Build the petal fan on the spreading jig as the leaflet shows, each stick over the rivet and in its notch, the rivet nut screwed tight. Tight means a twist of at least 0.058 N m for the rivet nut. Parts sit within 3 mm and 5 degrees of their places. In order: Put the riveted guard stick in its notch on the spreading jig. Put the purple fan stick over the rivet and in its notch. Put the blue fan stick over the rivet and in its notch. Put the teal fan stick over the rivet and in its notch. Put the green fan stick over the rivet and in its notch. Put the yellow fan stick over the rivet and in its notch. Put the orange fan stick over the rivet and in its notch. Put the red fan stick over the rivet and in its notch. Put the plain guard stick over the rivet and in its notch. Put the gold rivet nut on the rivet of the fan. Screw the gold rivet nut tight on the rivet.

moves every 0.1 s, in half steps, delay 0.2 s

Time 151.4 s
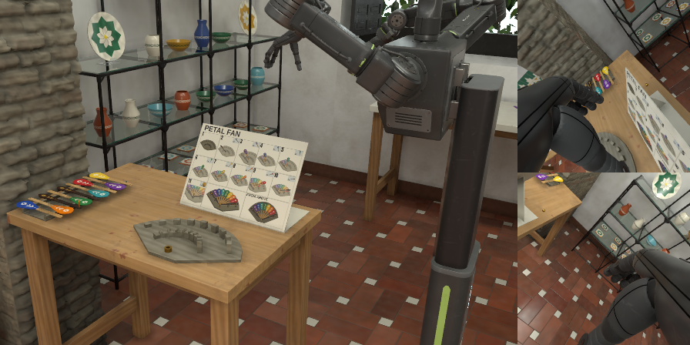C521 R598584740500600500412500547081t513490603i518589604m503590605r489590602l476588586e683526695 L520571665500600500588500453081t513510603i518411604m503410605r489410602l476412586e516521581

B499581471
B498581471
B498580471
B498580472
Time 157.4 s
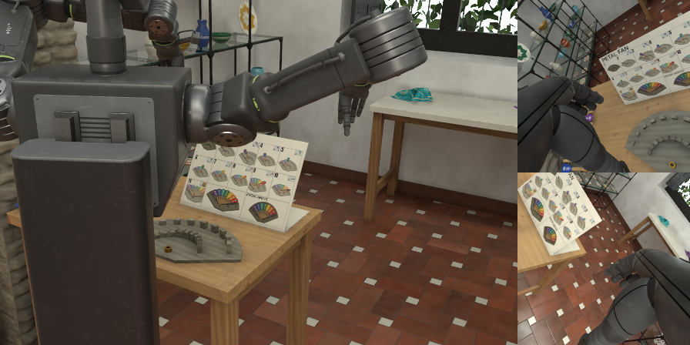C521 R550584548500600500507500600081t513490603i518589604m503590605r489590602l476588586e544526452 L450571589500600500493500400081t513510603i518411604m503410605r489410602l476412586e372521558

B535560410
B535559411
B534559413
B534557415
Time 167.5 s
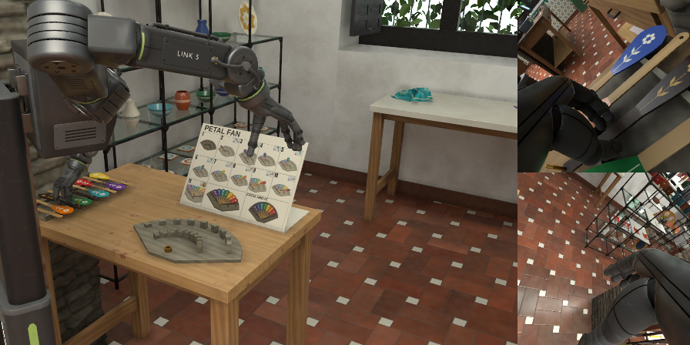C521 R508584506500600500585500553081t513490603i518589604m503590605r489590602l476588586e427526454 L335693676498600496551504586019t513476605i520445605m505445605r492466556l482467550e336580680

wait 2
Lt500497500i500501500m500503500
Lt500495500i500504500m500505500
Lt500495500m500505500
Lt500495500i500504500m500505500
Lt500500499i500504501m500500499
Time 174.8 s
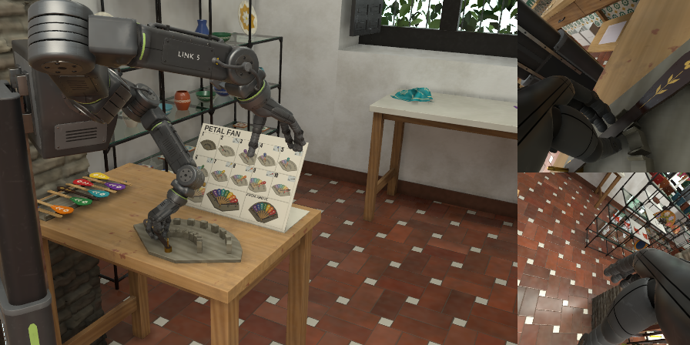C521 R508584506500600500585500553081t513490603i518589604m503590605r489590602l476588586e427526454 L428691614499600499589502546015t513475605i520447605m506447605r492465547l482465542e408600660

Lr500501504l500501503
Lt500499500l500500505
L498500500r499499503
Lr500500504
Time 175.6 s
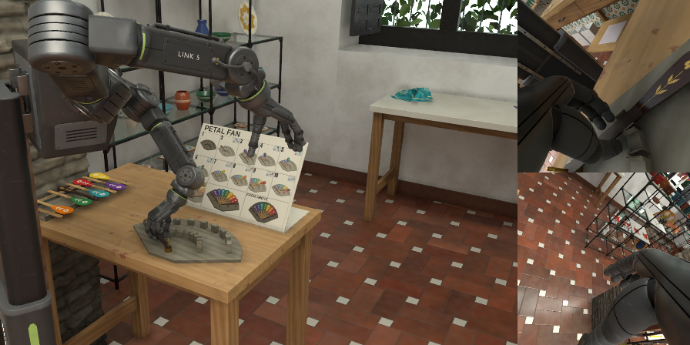C521 R508584506500600500585500553081t513490603i518589604m503590605r489590602l476588586e427526454 L428691614499600499589502546019t513476605i520445605m506445605r492466555l482467550e408600660

L498490500
L498482502
L498466502
L498452502
L498444500e501464524
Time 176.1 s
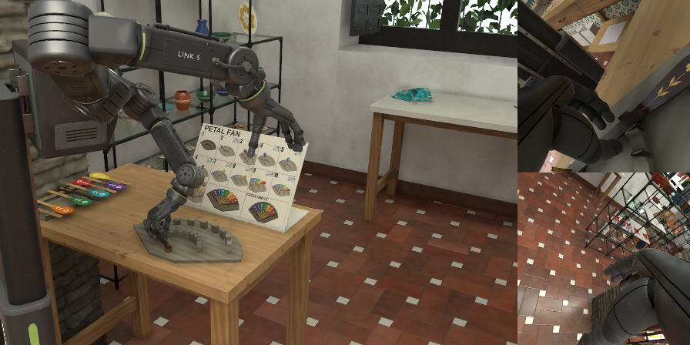C521 R508584506500600500585500553081t513490603i518589604m503590605r489590602l476588586e427526454 L428689614499600499589502546019t513476605i520445605m506445605r492466555l482467550e408600661

L496446500
L496462500
hold
L498492500
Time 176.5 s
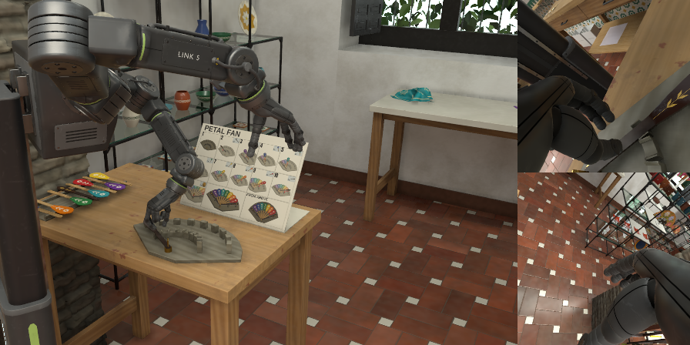C521 R508584506500600500585500553081t513490603i518589604m503590605r489590602l476588586e427526454 L428681615499600499589501546019t513476605i520445605m506445605r492466555l482467550e408595664

hold
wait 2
Lt500501500i500498501m500501500
Lt500508501i499490502m499507495
Lt500520501i498479502m499518480
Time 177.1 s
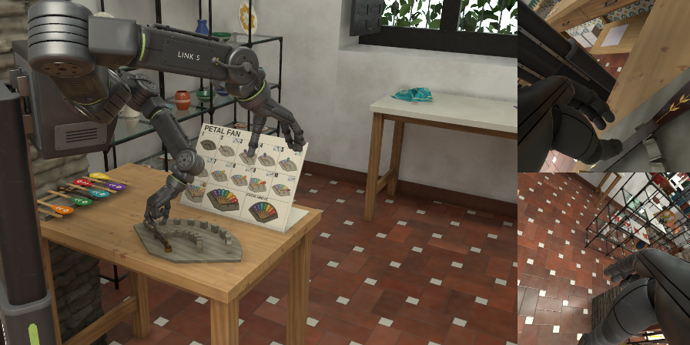C521 R508584506500600500585500553081t513490603i518589604m503590605r489590602l476588586e427526454 L428679615499600499589502546019t513476605i520445605m506445605r492466555l482467550e408593665

Lt500528499i496473499m500518466
Lt500526497i494478496m501509470
Lm501500480
Lm500500491
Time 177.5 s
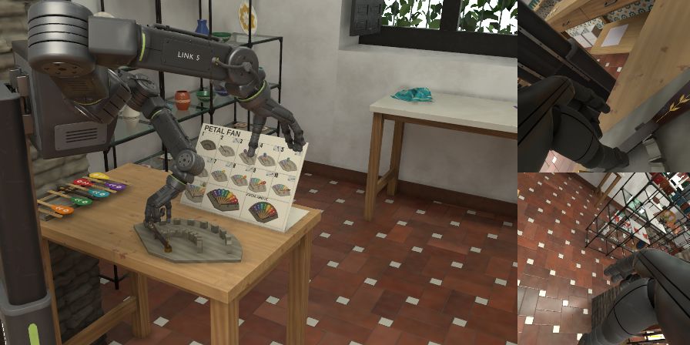C521 R508584506500600500585500553081t513490603i518589604m503590605r489590602l476588586e427526454 L428679615499600499589502546039t513495606i518423607m504462584r492466555l482467550e408593665

Lm500500495
hold
hold
hold
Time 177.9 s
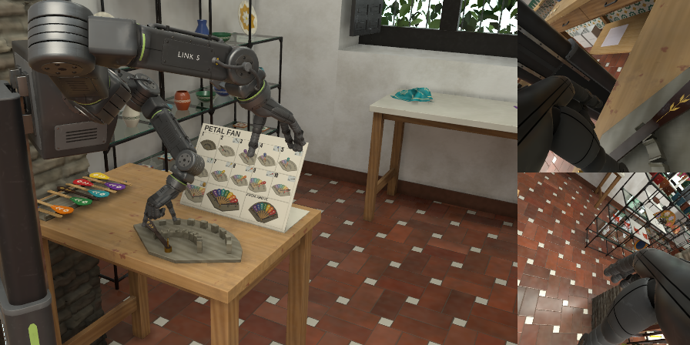C521 R508584506500600500585500553081t513490603i518589604m503590605r489590602l476588586e427526454 L428679615499600499589502546059t513510603i513415605m505463563r492466555l482467550e408593665

L499500518502488496500t500492501i499504500
L502502540506474492500t500488497i499510493
L504502572509454487500t500485491i500510490
L504502598513438485500t500487487i500507488
L504502626519416483500t501489490i501507491e406464566
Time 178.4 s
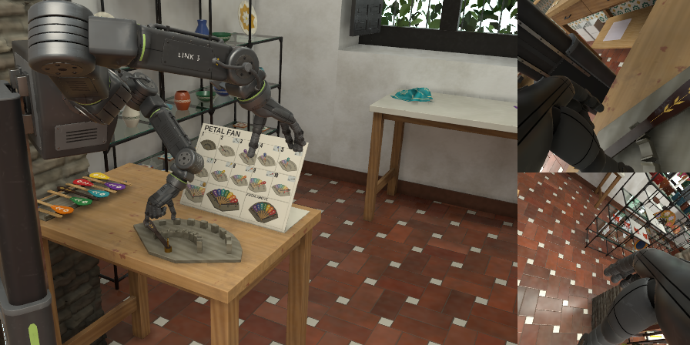C521 R508584506500600500585500553081t513490603i518589604m503590605r489590602l476588586e427526454 L429680618501600500585499552044t513500603i512425604m505463563r492466555l482467550e406593667

L501500648525398482500t501489495i501510495e394460565
L494500663529386484500t501490498i501510497e389458559
L486500665529380490500t501490499i501509499
L478500662528378494500
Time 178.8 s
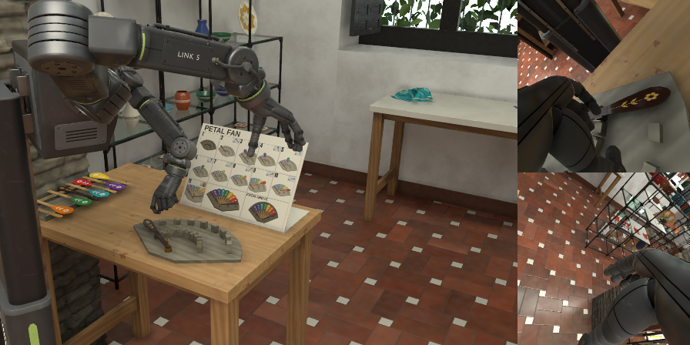C521 R508584506500600500585500553081t513490603i518589604m503590605r489590602l476588586e427526454 L430680638507599513552486584023t514485591i514435592m505463563r492466555l482467550e393588676

L469500656522378499500i500505500
L459500651518378501500t499506500i500502500m500500499e413474519
L447500646514376503500t500502499i501505498m500500497r500500498l500500498
L435498642510374503500t500499500i500501500m500501500r500500501l500501500
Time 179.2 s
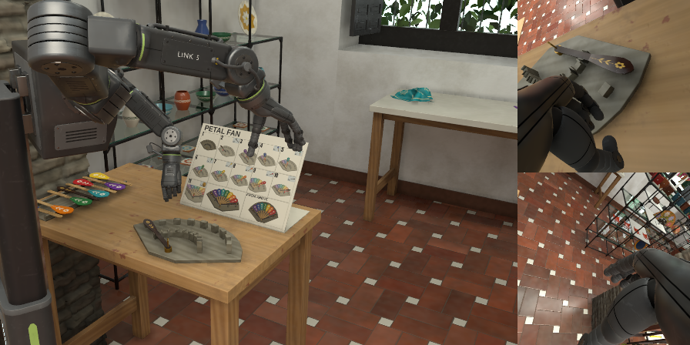C521 R508584506500600500585500553081t513490603i518589604m503590605r489590602l476588586e427526454 L427680664495596528489471595011t514477590i514443591m505463563r492466555l482467550e376583683

L422498639506370502500m500500501r500500501
L406498632502370498500t500501500i500500501l500500501
L392500627500368494500t500498499i500503499m500500499r500500499l500499499e408478496
L379498618497368488500t500499500i500501500m500500501r499500500l500499500
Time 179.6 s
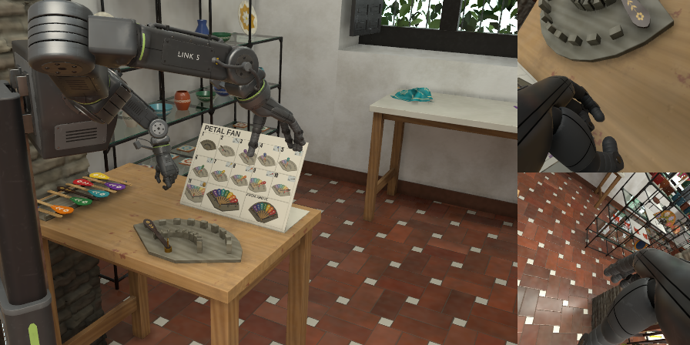C521 R508584506500600500585500553081t513490603i518589604m503590605r489590602l476588586e427526454 L417680687475594522432466565011t514478590i514445591m505464562r492466555l482468550e363580685

L366498610499370484500t500496499i500502499m500500499r500500499l500500499
L358498597501374480500t500499501i500498501m500500501r500500501l500500501
L355500585505382478500
L364504570509394477500
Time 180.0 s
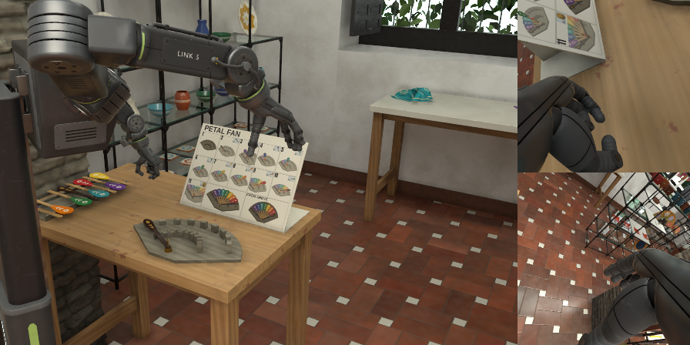C521 R508584506500600500585500553081t513490603i518589604m503590605r489590602l476588586e427526454 L398680705472596500404472503008t514476590i515446591m505464562r492466555l482467549e347576684

L375512556511408479500
L388522543513422483500
L400530534515432485500e471512484
L408536528515442487500e477524485
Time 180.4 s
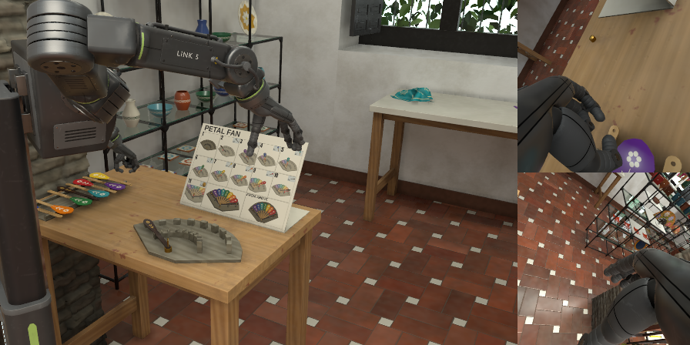C521 R507584506500600500585500553081t513490603i518589604m503590605r489590602l476588586e427526454 L378681716487599491416484448009t514476591i515444592m505464563r492466556l482467550e334573681

L415540523515448487500e487528489
L427536516513456489500
L441530512511464491500
L460520506508476496500
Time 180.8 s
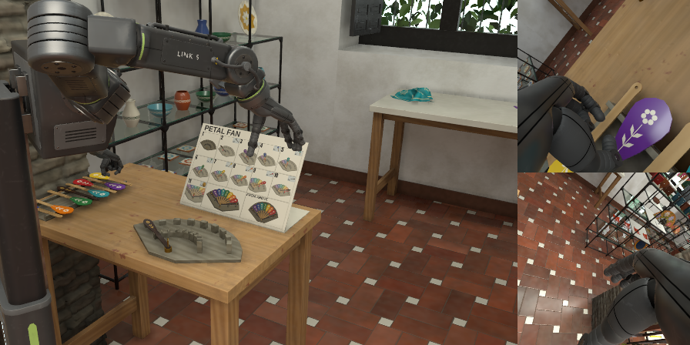C521 R508584506500600500585500553081t513490603i518589604m503590605r489590602l476588586e427526454 L364687721497600496437495423009t514476591i515444592m505464563r492466556l482467550e330575678

hold
L492504500
hold
hold
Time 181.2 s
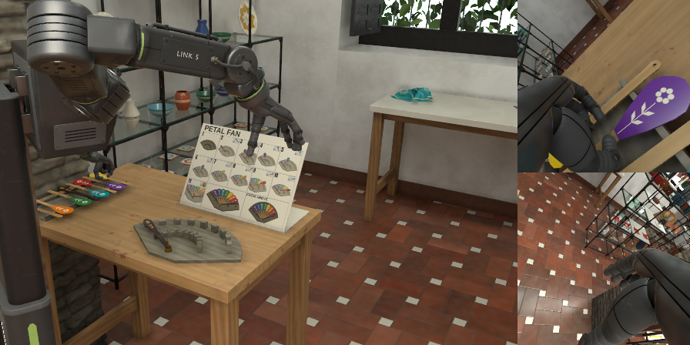C521 R508584506500600500585500553081t513490603i518589604m503590605r489590602l476588586e427526454 L358690723500600500448500415009t514476591i515444592m505464563r492466556l482467550e330578678

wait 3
L502500498
hold
hold
L500498498
hold
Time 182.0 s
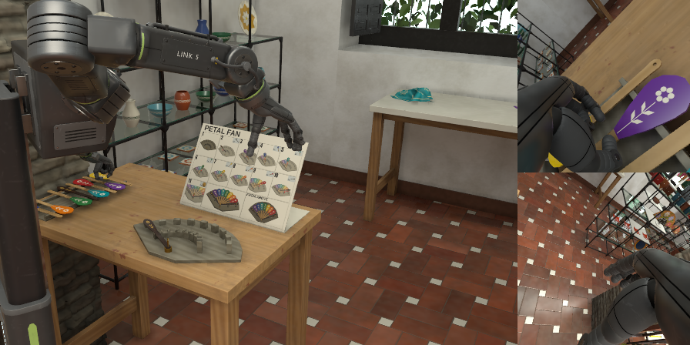C521 R508584506500600500585500553081t513490603i518589604m503590605r489590602l476588586e427526454 L358690723500600500448500415009t514476591i515444592m505464563r492466556l482467550e330579678

L500498498
hold
L500500500
L498504502
L496510506500498500500
L496512506
L498516504
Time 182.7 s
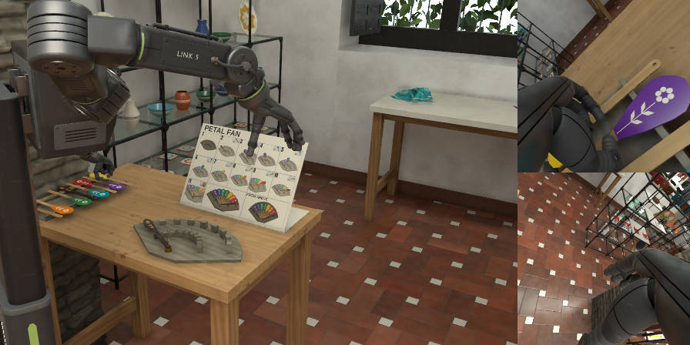C521 R508584506500600500585500553081t513490603i518589604m503590605r489590602l476588586e427526454 L358690723500600500448500415009t514476591i515444592m505464563r492466556l482467550e330579678

L500520502
L498522500
L498518500
L498512500
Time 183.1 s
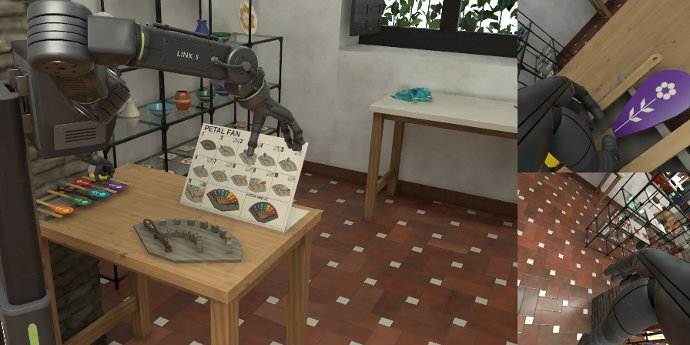C521 R508584506500600500585500553081t513490603i518589604m503590605r489590602l476588586e427526454 L357693724500600500449500414009t514476591i515444592m505464563r492466556l482467550e331581678

hold
L500502498
hold
L500500498
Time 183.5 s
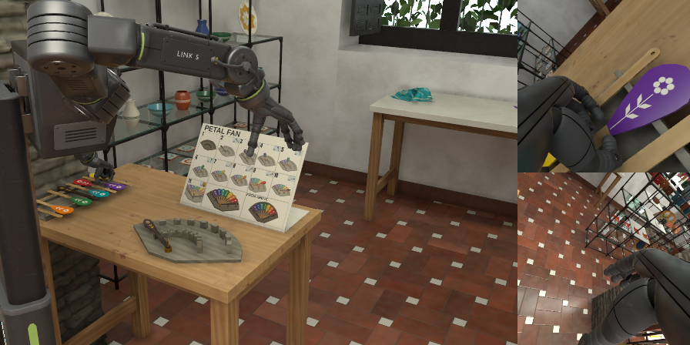C521 R508584506500600500585500553081t513490603i518589604m503590605r489590602l476588586e427526454 L357695724500600500449500414009t514476591i515444592m505464563r492466556l482467550e332584677

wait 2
Lt500499500i500502500
Lt500495500i500505500
Li500505500
Li500505500
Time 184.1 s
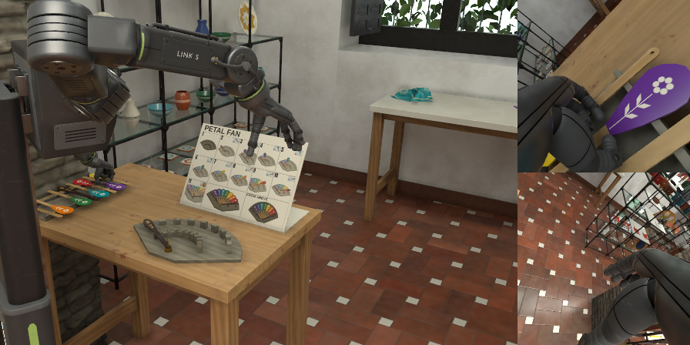C521 R508584506500600500585500553081t513490603i518589604m503590605r489590602l476588586e427526454 L357695724500600500449500414008t514476591i515446592m505464563r492466556l482467550e332584677

Li501505500
Lt500501499i500502499r500500499
Lt501499498i501504497m500500498r500500498l500500498
Lm500500497r500500497
Lt501495498i501505498
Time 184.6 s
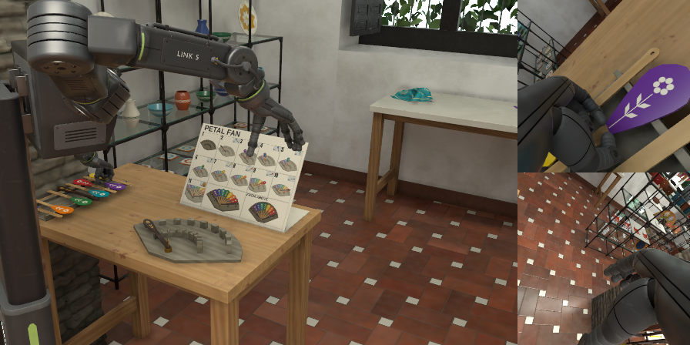C521 R508584506500600500585500553081t513490603i518589604m503590605r489590602l476588586e427526454 L357695724500600500449500414003t514473591i515450592m505464562r492466555l482467550e332584677

Lm500500497r500500498l501500498
Lt501493497i501505498r500500498
Li501506498m500500497r500500498l501500498
Lt500492496i501507497r500500498l500500498
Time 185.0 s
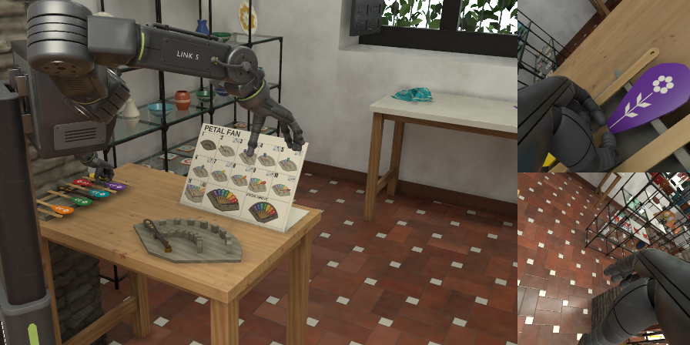C521 R508584506500600500585500553081t513490603i518589604m503590605r489590602l476588586e427526454 L357695724500600500449500414003t515473590i515451591m505464559r492466552l482467547e332584677

Lm500500498l501500502
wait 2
Ll501500502
Ll501500502
Ll501500503
hold
Ll501500503
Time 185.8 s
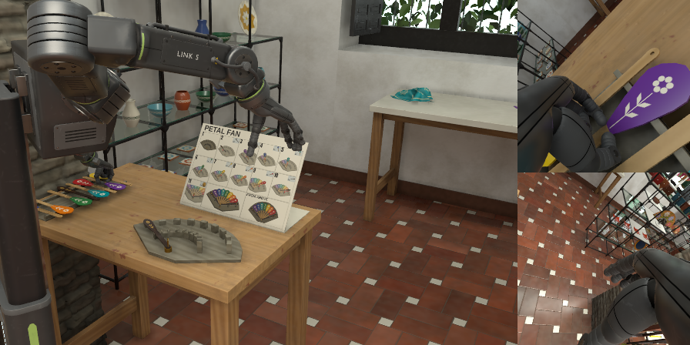C521 R508584506500600500585500553081t513490603i518589604m503590605r489590602l476588586e427526454 L357695724500600500449500414003t515473590i515451592m505464556r492466551l483467550e332584677

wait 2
L500496498l499499507
L500494498
Ll500499506
L498494500l501500504
